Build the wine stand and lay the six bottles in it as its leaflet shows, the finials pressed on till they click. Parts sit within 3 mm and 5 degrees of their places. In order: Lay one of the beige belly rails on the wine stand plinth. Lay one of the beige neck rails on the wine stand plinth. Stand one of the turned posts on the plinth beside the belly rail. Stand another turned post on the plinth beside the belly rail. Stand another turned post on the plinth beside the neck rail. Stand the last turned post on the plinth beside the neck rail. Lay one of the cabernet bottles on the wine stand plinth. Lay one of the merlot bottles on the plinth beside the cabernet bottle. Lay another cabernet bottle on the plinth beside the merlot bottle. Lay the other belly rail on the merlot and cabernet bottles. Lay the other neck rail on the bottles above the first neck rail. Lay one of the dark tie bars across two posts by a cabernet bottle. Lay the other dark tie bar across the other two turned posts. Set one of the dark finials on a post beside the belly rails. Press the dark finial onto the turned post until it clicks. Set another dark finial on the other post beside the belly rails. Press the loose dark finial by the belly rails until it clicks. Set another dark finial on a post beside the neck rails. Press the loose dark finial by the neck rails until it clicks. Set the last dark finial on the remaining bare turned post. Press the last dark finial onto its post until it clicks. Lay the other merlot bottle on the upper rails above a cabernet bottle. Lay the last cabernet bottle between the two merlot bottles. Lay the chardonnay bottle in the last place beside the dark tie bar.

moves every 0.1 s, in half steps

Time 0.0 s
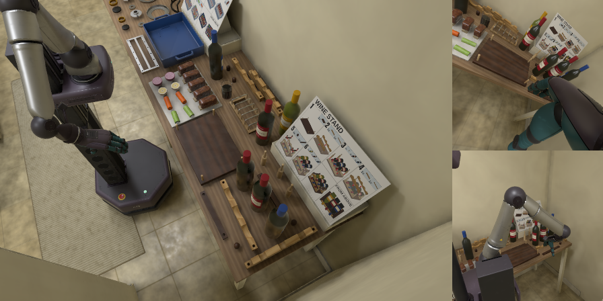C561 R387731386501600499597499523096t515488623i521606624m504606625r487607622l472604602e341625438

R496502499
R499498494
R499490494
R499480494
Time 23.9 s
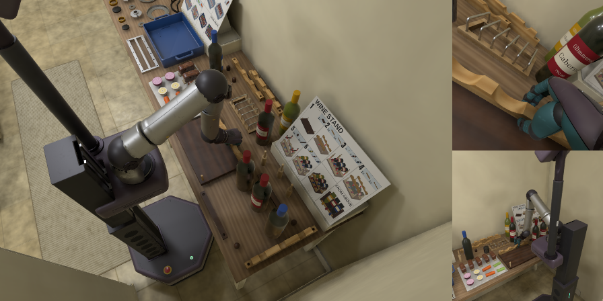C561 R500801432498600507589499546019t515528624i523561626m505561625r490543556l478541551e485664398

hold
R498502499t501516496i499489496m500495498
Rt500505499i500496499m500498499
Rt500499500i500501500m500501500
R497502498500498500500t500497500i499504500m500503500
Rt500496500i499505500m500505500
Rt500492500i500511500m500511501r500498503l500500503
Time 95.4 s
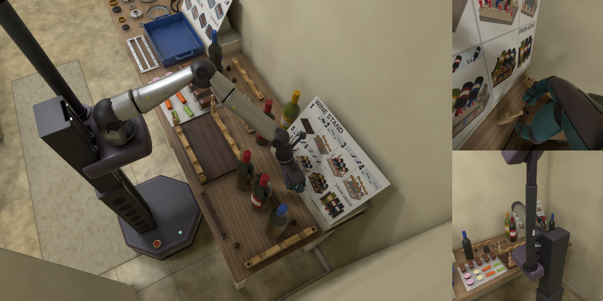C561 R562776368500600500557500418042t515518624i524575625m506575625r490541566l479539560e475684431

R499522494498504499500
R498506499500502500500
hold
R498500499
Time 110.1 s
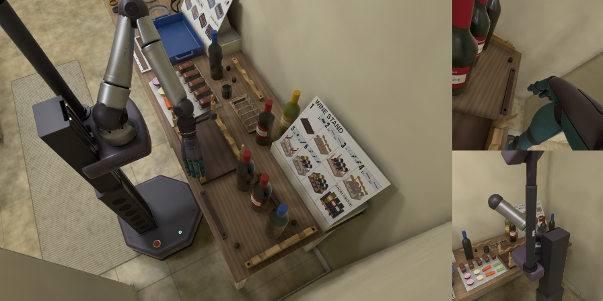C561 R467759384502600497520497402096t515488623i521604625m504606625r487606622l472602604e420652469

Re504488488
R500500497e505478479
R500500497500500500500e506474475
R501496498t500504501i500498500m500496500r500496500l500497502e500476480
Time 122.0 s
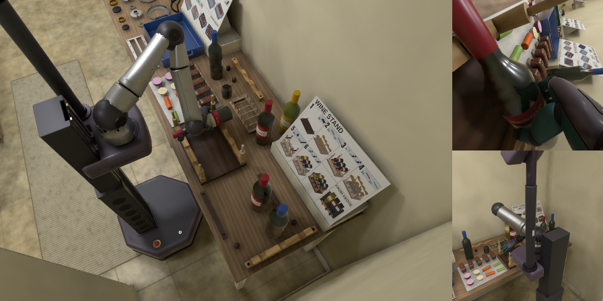C561 R473791454548585523457499590068t516510625i522596627m505591626r488591622l472592608e446675467

R498514496
R498506496
R498500496
hold
hold
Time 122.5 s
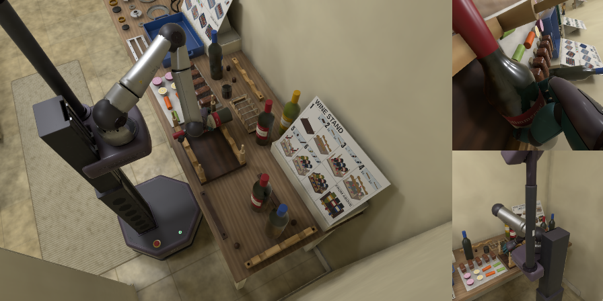C561 R473793454548585523457499590069t515510625i522596627m505591626r488591622l472592608e447677467

R498492496
hold
Rt500542489i499485502
hold
R500500497t499536492i499487502m499485499r500495501l500499501
Rt499516499i500495501m500494500r500498500l500500501
Rt500499500i501501500m500501500r500501500l500501500
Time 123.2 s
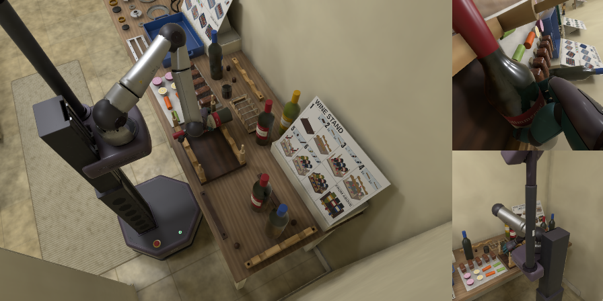C561 R473793454548585523457499590070t515509625i521597627m504591626r488591622l472592608e447677467

Rt500497500i501502500m500503500r500503500l500503499
Rt500496500m500505500r500505500l500506498
Rt499489499i500503499m500505500r500505500
Rt499494499i499506498m499499499r500499500l500499500
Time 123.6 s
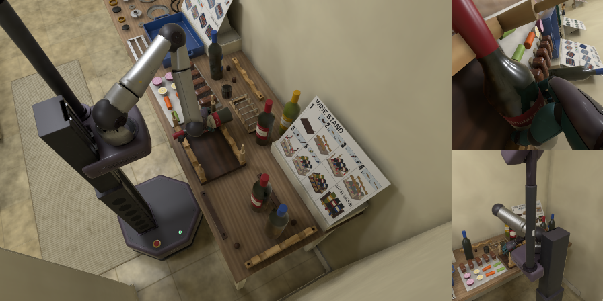C561 R473793454548585523457499590080t515503625i522599626m505596626r488596622l472595607e447677467

Rt500508500i499502499r500499500l500501500
Rt501524500i499494502m500494500
Rt502535496i499486503m500492500
Rt501526497i500489502
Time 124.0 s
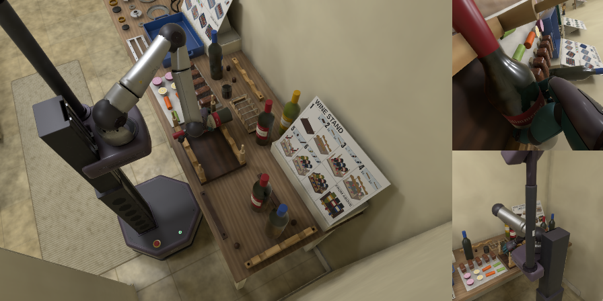C561 R473793454548585523457500590070t516510625i521598627m504593625r488594622l473594607e448677467

Rt500518498i500492502m500494500r500497500l500499500
Rt500512499i500495501m500496500
Rt500507500i500497501m500498500r500499500
Rt500502500i500501500m500499500r500502500l499503499
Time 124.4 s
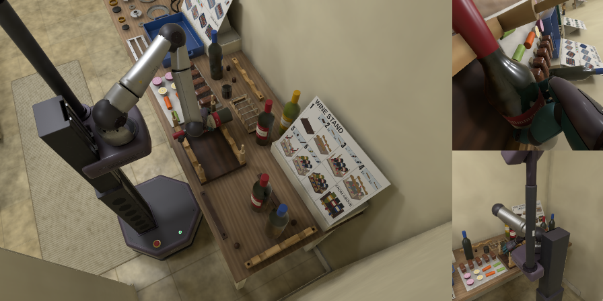C561 R473793454548585523457499590072t515509625i521598627m504592625r488592622l474590609e447677467

Rt500499500i500502499m500502500r500504500l499506498
Rt500499500m500503500l499506498
Rr500500499
R500498497m500501500r500499500l500502499
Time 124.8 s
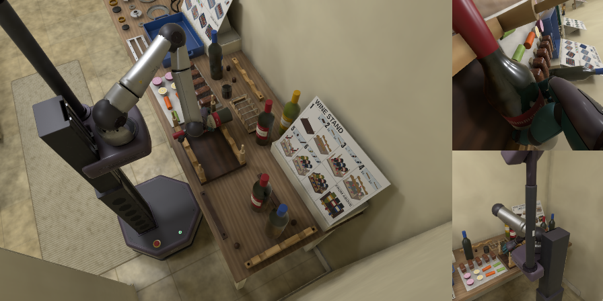C561 R473793454548585523457499590076t515506625i520599626m504595625r488595621l472596607e447677467

Ri500502500
hold
Ri500502499
Rt500495500
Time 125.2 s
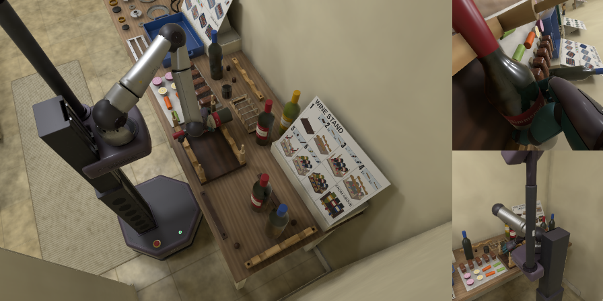C561 R473793454548585523457499590076t515507625i520601626m504595625r488595622l473595607e447677467

Rt500493500i501500500
Rt500493500i500497500l500501500
Ri500495500
R498498499i500495500
hold
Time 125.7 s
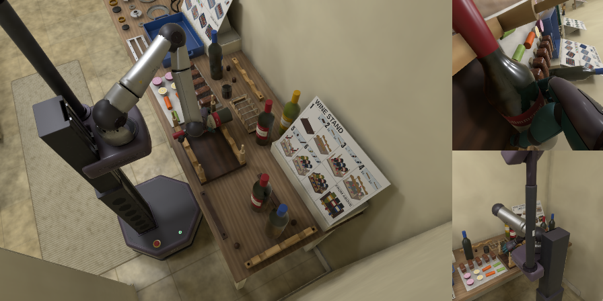C561 R473793454548585523457499590081t515499625i521595626m504595625r488595622l473596607e447677467

hold
hold
R500482497r500501500
R500464497e484468498
R500442497e472448497
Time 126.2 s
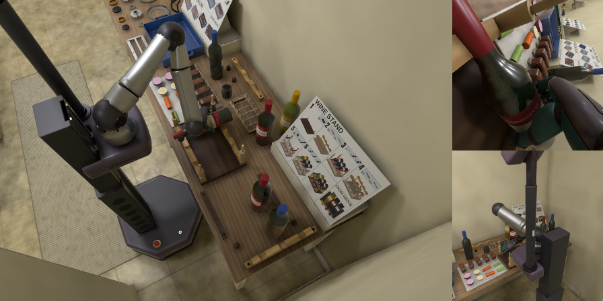C561 R473791454548585523457499590081t515499625i521595626m504595625r488595622l473596607e446674467

R499426494e466434492
R505414479501500498500e470428483
R512410459501500496500e480430470
R525420429502502494500e508448459
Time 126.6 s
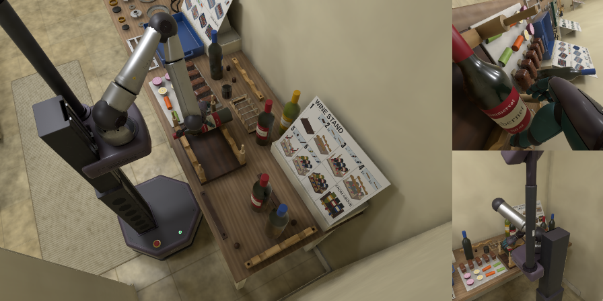C561 R473778452549584524457500590081t515499625i521595626m504595625r488596622l473596607e442663465

R536432403503504492500e535470449
R544448386503504490500e556492440
R548460377504504488500e571508433
R546472373504504488500e579518426
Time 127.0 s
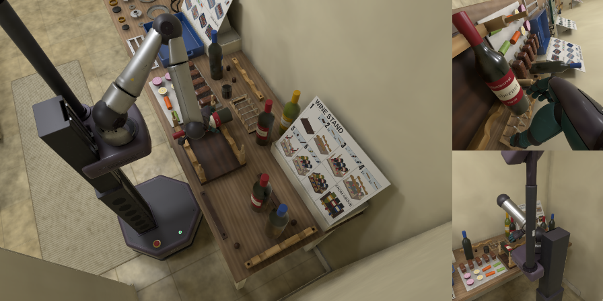C561 R480768435553581524458500591081t515499625i521595626m504595625r488596622l473596607e449660455

R545480370502504487500e581528420
R542490367503504485500e581520398
R541496366503504485500e577514381
R537504364503506485500e571516371
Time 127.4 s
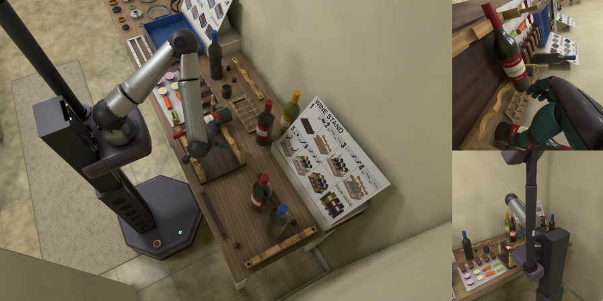C561 R488765414560576525460502592081t515499625i521595626m504595625r488596622l473596607e462663440

R535510364502506484500e560514363
R532518365503508482500e553518360
R531522366503508482500e539516348
R529528365501508481500
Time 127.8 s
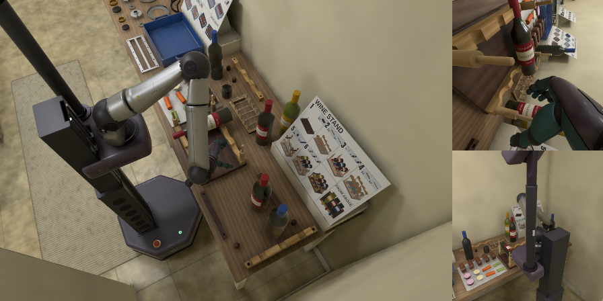C561 R494768392568570524464503593081t515499625i521595626m504595625r488596622l473596607e472666416

R528530367501506481500e521530352
R528532367501506481500e512536355
R528532370504508481500e503544356
R529532368504508481500e489540356
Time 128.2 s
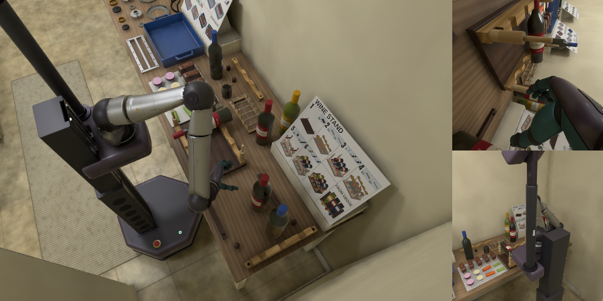C561 R500773370575562522468505595081t515499625i521595626m504595625r488596622l473596607e475672392

R533528370505508479500
R535524370507508480500e469546359
R538522369508506479500e461554363
R544516371510506475500e453562367
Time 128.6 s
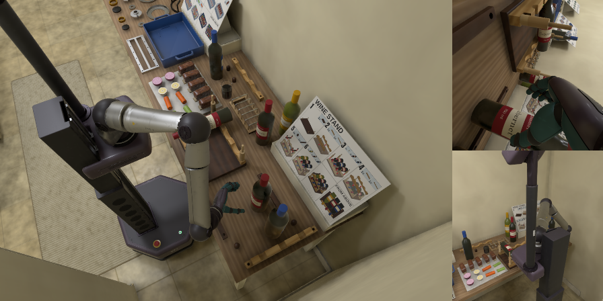C561 R507777348583552522472505596081t515499625i521595626m504595625r488596622l473596607e471680369

R551512376513506475500e443568372
R565510387512506477500e444578387
R575510404511504478500e450588412
R574510435507504483500e470584443
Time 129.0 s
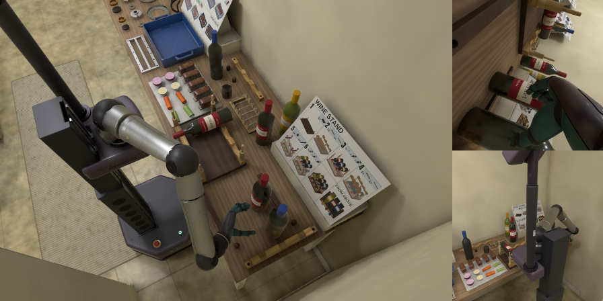C561 R517779329589539523475501597081t515499625i521595626m504595625r488596622l473596607e462693350

R564508467505502489500
R541504491
R522502501
hold
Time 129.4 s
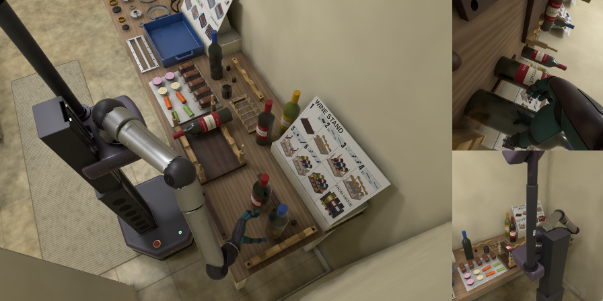C561 R526780324591535523475500597081t515499625i521595626m504595625r488596622l473596607e460701346

hold
R499498502
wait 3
R498498503
hold
hold
R498498503
hold
hold
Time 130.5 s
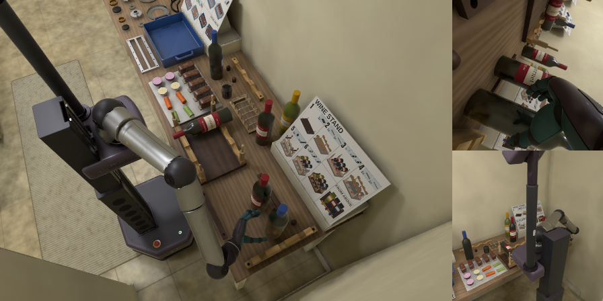C561 R526780325591534523476500597081t515499625i521595626m504595625r488596622l473596607e460701346

hold
R514500505t500493499i500507500m500507500r500507500l499506497
R529500508500502500500
R548504515
R559506518i500501500
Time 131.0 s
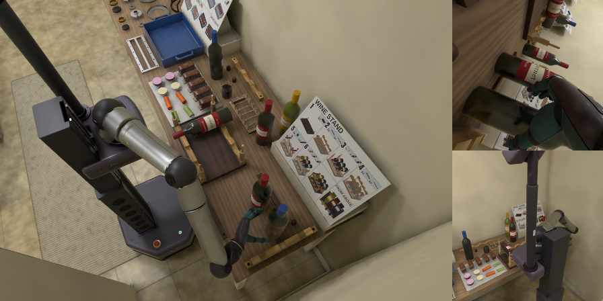C561 R530781326591535522476500597094t515492624i521602625m504602625r488602622l472602604e461702347

R560508519
R554508514
R543506512
R535504510
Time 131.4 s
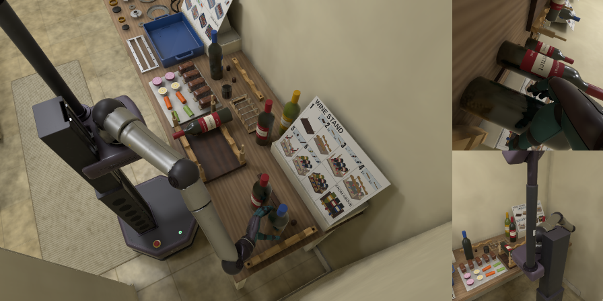C561 R540782328591535522476500597095t515492624i521601626m504602625r488602622l472602604e462708348

R521500508
R509500504
hold
hold
